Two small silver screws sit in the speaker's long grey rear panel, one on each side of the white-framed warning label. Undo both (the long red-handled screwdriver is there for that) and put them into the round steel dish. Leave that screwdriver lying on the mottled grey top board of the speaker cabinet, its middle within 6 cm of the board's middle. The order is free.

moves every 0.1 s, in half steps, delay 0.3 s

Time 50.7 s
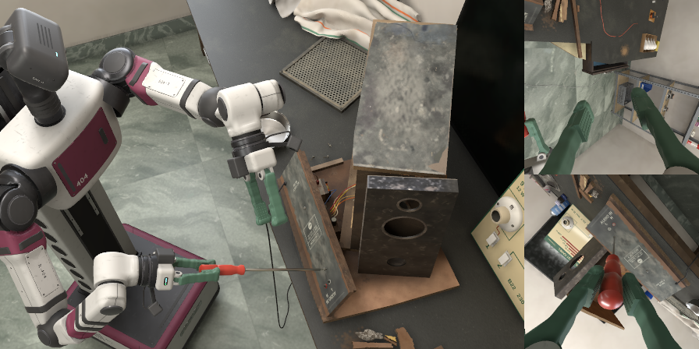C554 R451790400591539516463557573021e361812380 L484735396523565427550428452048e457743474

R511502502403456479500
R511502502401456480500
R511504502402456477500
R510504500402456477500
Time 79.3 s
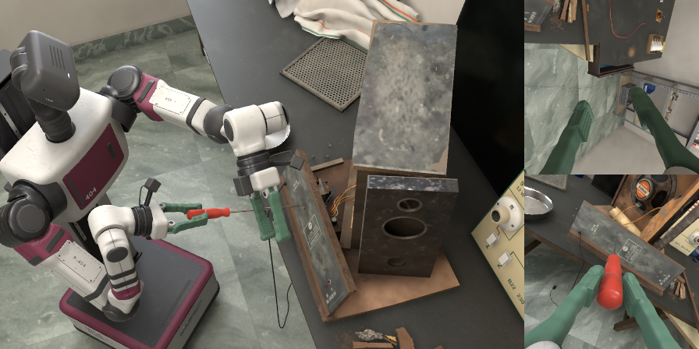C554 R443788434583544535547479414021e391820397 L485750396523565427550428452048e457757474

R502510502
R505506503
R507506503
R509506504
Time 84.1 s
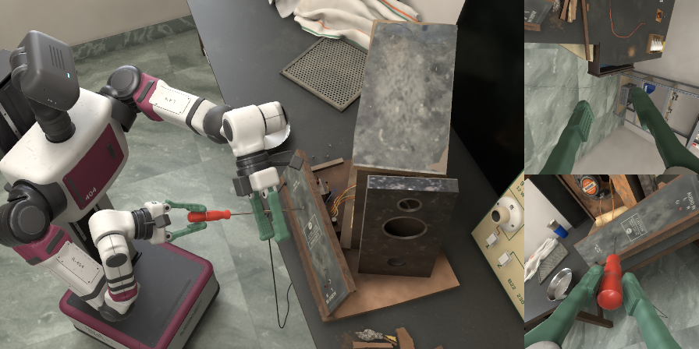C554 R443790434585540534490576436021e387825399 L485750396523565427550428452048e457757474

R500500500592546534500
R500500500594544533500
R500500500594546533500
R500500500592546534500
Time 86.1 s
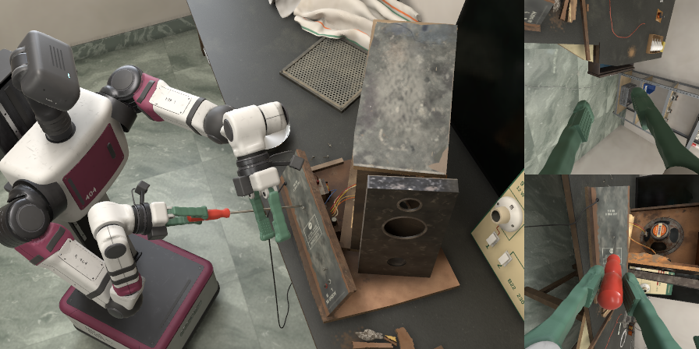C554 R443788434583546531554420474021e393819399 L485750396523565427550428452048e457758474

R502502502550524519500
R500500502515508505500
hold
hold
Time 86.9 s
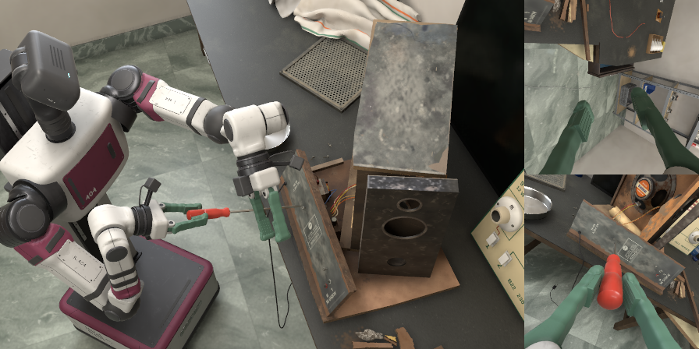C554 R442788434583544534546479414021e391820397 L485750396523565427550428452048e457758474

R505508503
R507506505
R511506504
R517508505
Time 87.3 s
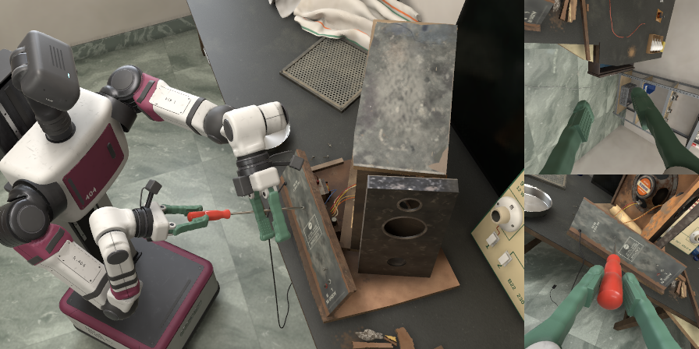C554 R443790434583544534546479414021e390823399 L485750396523565427550428452048e457758474

R517508505
hold
hold
hold
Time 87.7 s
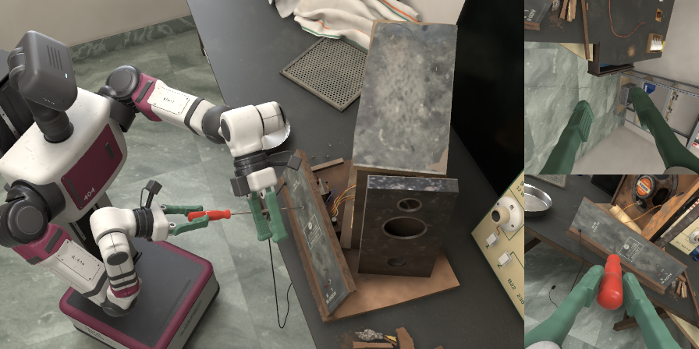C554 R443790435584543534546479414021e389824402 L484750395523565427549428452048e457758474

hold
hold
R517508505461480487500
R517508505422462474500
R517508505409456468500
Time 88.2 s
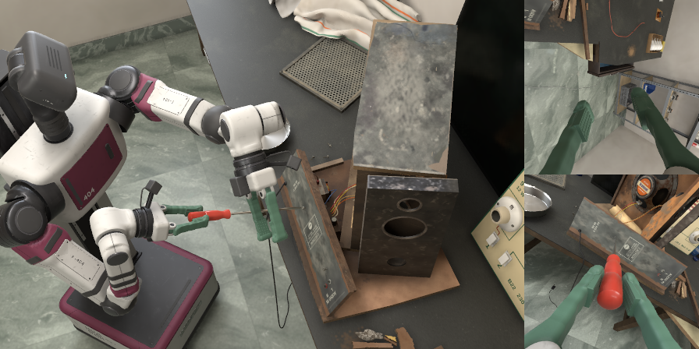C554 R443790435584543534546479414021e389824403 L484750395523565427549428452048e457758474

R519506505407454469500
R519506503405454469500
R519506503404454467500
R519508503406454467500
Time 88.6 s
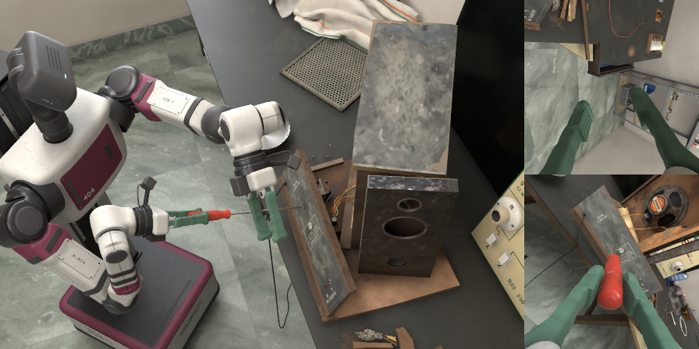C554 R442791435584544532555436446021e390824404 L484750395523565427549428452048e457758474

R519506503406454467500
R519506503406454467500
R519506503406456467500
R519506503406456467500
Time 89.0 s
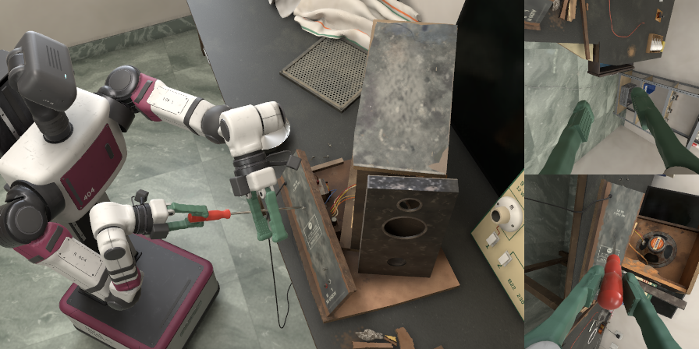C554 R443791435585545529540411521021e391824406 L484750395523565427549428452048e457758474

R519506503406454467500
R519506503406454467500
R519506503406454467500
R519506505406454467500
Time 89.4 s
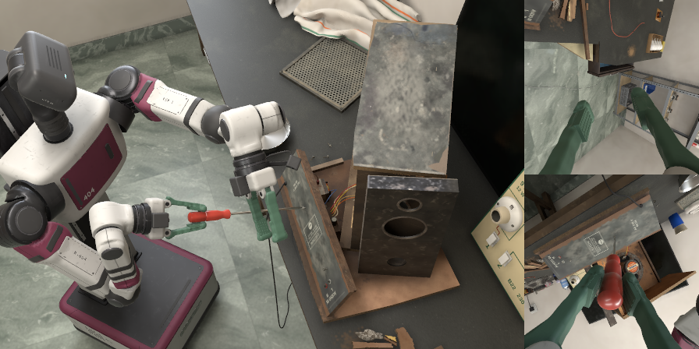C554 R443791435587543526501445584021e390826409 L484750395523565427549428452048e457758474

R519506505406456467500
R519506505406456467500
R519506503405454469500
R519506503405454469500
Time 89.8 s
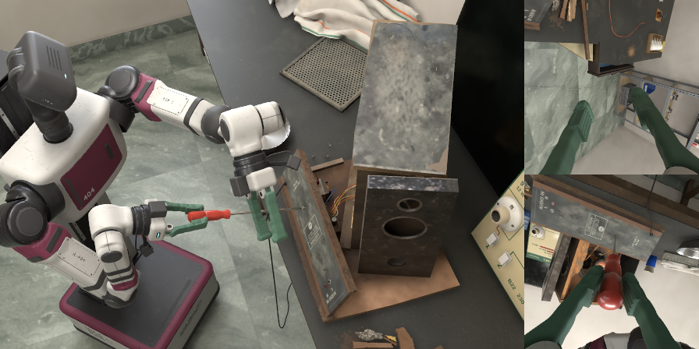C554 R443790435588539528464516592021e388827409 L484750395523565427549428452048e457758474

R519506503406456467500
R519506503406456467500
R519506503406456467500
R519506503406456467500
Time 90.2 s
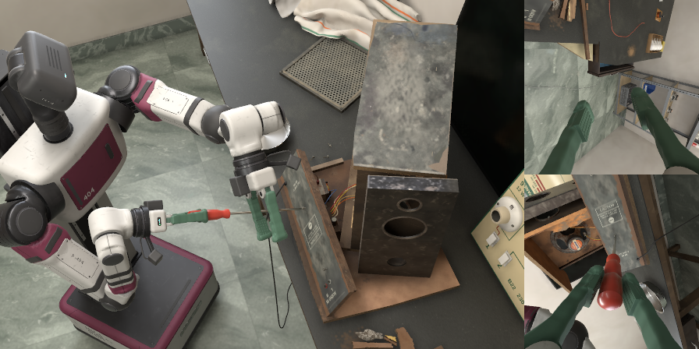C554 R442790435587537531452578541021e386828407 L484750395523565427549428452048e457758474

R519506503404456465500 L511504502
R519506503406456465500
R519506503406454467500
R519506503406454467500
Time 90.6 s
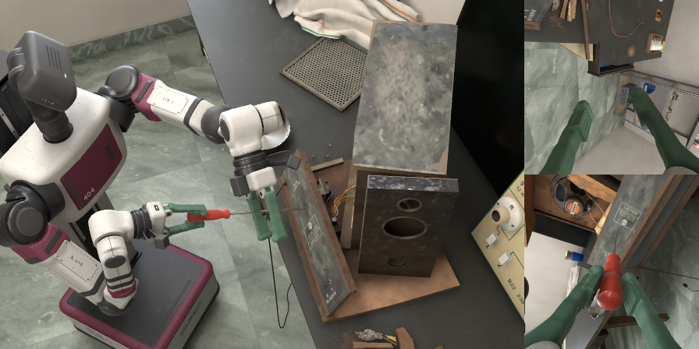C554 R442790435586538534474590464021e386827404 L484750395523565427549428452048e457758474

R517506503413458467500
R511502502445474480500
R504498499487494494500
R502498500533516512500
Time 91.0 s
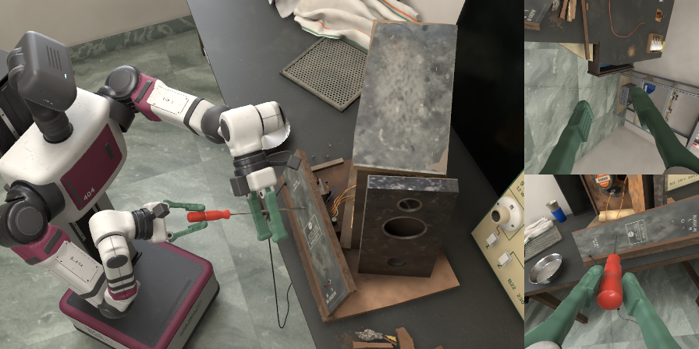C554 R442790435584541535516544412021e387825401 L484750395523565427549428452048e457757474

R502498500568534524500
R502500500583542529500 L500500500
R500500498587544531500 L500500500
R500500498587542531500 L500500500
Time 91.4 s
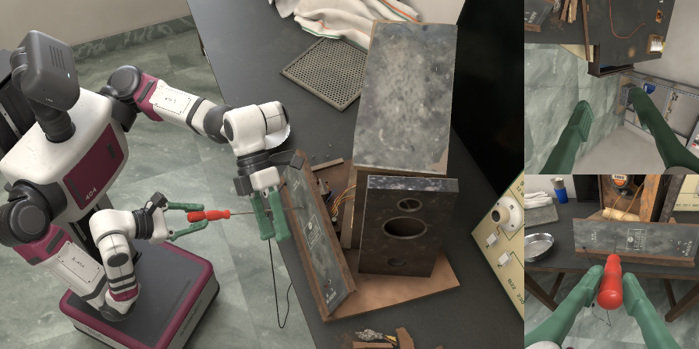C554 R443790434584542535523532408021e388824399 L485750396523565427550428452048e457757475

R500498500585540531500
R500498500585540531500
R500498500585542531500
R500500500587542531500
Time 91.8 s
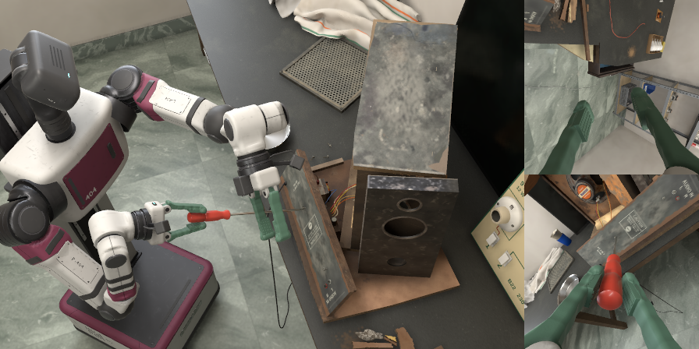C554 R443790434586538534484583446021e386826400 L485750396523565427550428452048e457757475

R500500500587542531500
R500500500585542531500
R498500502585540531500
R498498502587540531500
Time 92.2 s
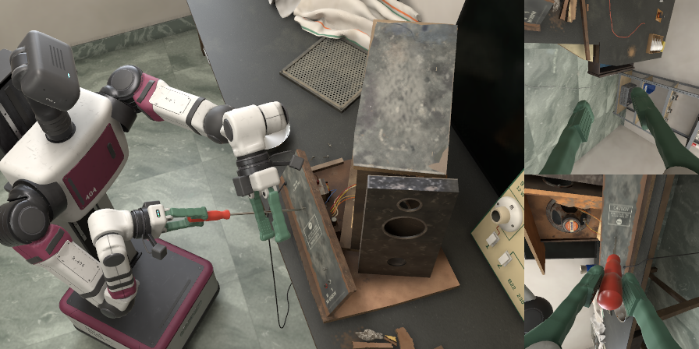C554 R443790434587538531456588516021e386826402 L485750396523565427550428452048e457757474

R498496500587542531500
R498498500585542531500
R498498502585542531500
R498498502585542531500
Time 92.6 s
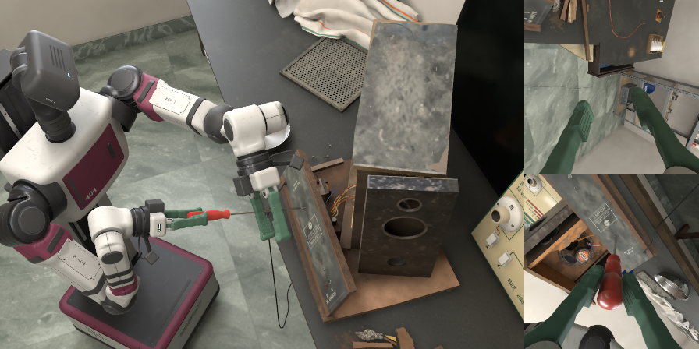C554 R443790434588539529455545577021e388826404 L485750396523565427550428452048e457757474

R496498503585542531500
R496498503587542531500
R498498502587542531500
R498498502585542531500
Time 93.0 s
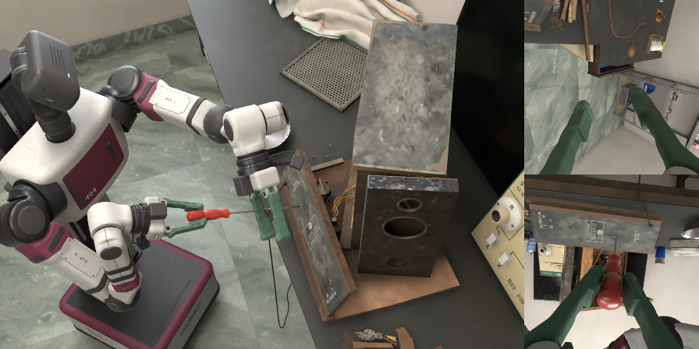C554 R442789434587542527482477595021e390824405 L485750396523565427550428452048e457757474

R498498502585542531500
R496498503587542531500
R496498503587540531500
R498498502585540531500
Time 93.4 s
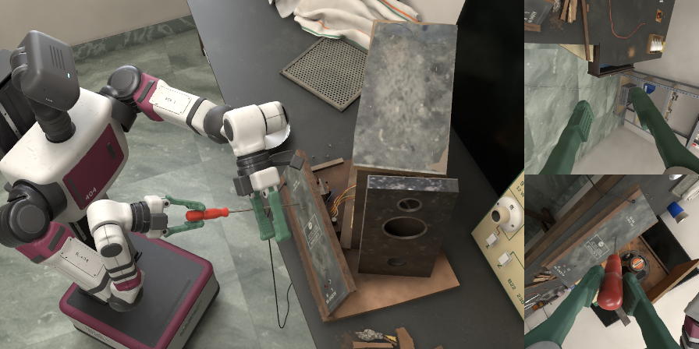C554 R442789435585544528521423560021e392822404 L485750396523565427550428452048e457758474

R500498500579538530500
R500498500550524517500
R500500500517508505500
hold
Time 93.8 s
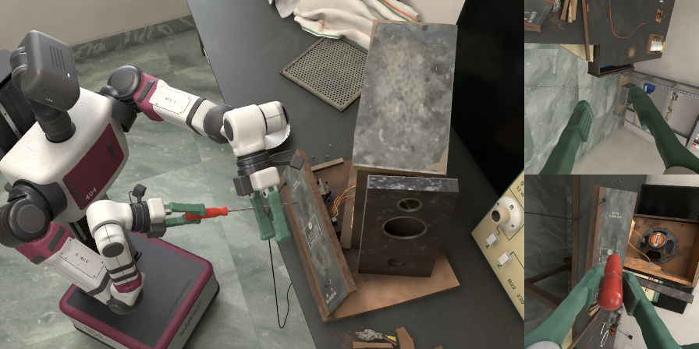C554 R441789436584545531550414491021e393821402 L485750396523565427550428452048e457757475

hold
R499504496
R501508492
R504510491
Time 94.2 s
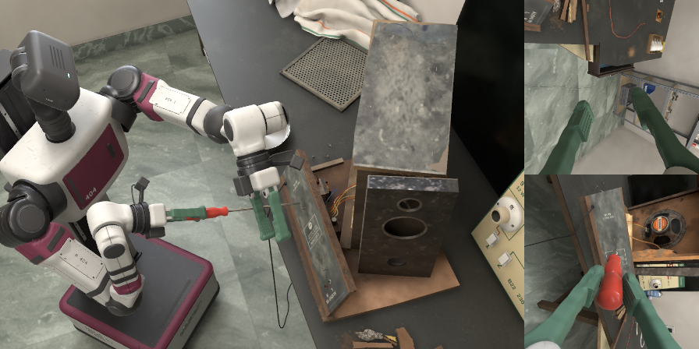C554 R441789435583545532554423467021e392821401 L485750396523565427550428452048e457757474

R505510495
R506506499
R509504502
R511506504
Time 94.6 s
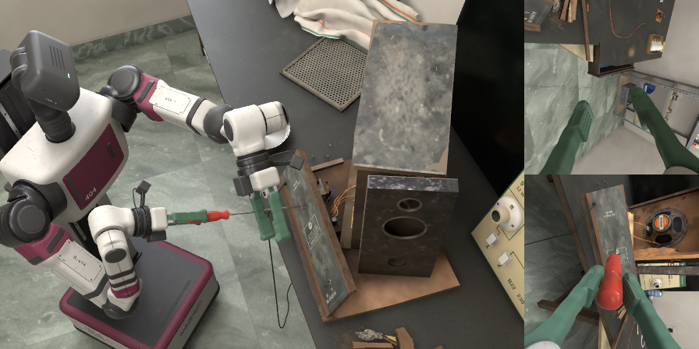C554 R442791434583545532554423468021e390822400 L485750396523565427550428452048e457757474

R515508505
hold
R517506505
hold
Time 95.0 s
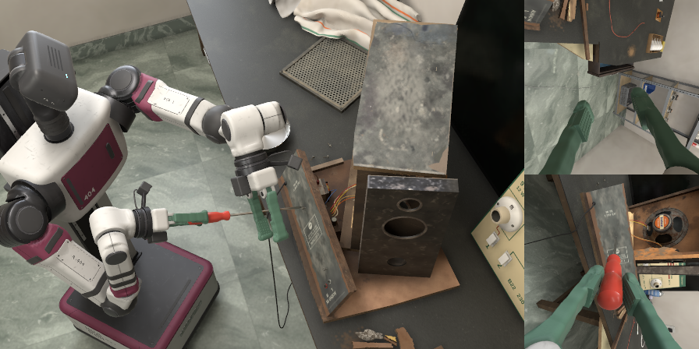C554 R442791434584545532554422468021e389824402 L484750395523565427549428452048e457757474

hold
R517506505463484489500
R517506505426466475500
R517506505415460469500
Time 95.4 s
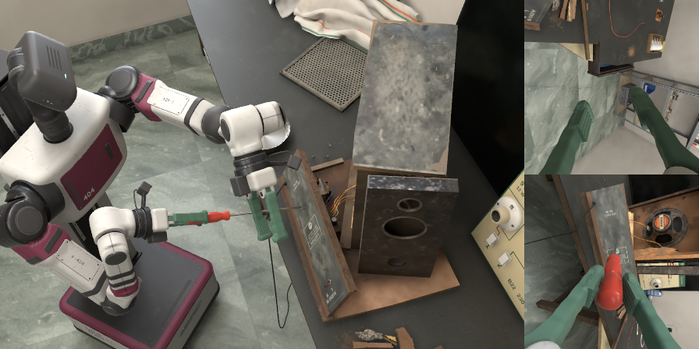C554 R442791434584545532554422468021e389824403 L484750395523565427549428452048e457758474

R519506503413458469500
R519506503413458469500
R517506503413458469500
R517506503413460469500 L508504501
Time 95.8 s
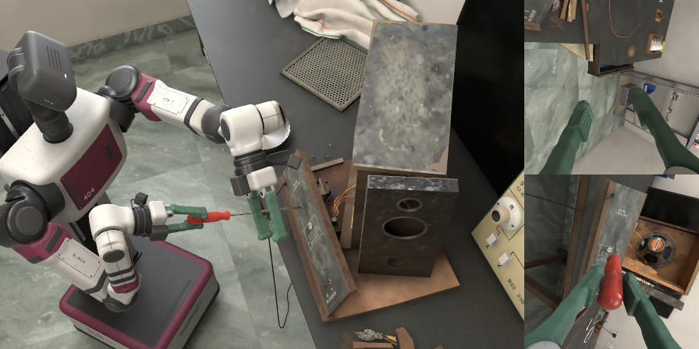C554 R442791434585544528538411524021e389825405 L484750396523565427550428452048e457758475

R517506505413460469500
R519506503413458469500
R519504503413458469500 L511504504
R519504505413458467500
